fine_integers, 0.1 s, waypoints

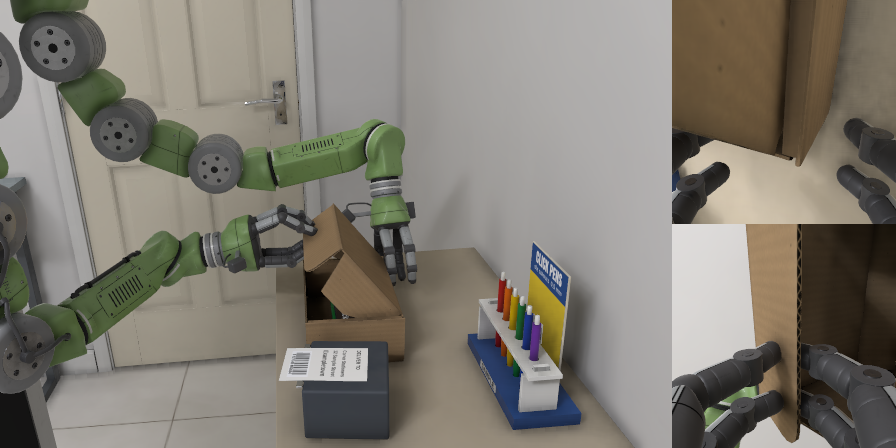R 477 47 161, 99 0 12, 12 -1 -99, 0, tips 19 -8 145, 18 6 146, -18 7 146, -18 -8 143. L 636 93 44, 5 -39 -92, -1 92 -39, 79, tips 19 48 147, 18 -47 146, -18 -47 147, -18 47 147. Base. Camera 445 -903 535, 8 93 -35, 99 -9 -4
47675,4656,16118,-11265,11217,-12668,0,1868,-792,14539,1842,620,14573,-1842,658,14579,-1842,-818,14275,63555,9310,4446,-284,30294,-6133,7923,1857,4786,14687,1842,-4736,14627,-1842,-4722,14652,-1842,4727,14652,0,0,0

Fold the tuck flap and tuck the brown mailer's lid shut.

48019,4557,15530,-11409,11427,-12504,0,1868,-602,14445,1842,274,14379,-1842,319,14391,-1842,-624,14185,63469,9265,4300,-116,30253,-6131,7945,1856,4805,14686,1842,-4781,14705,-1842,-4759,14652,-1842,4763,14651,39,9,1
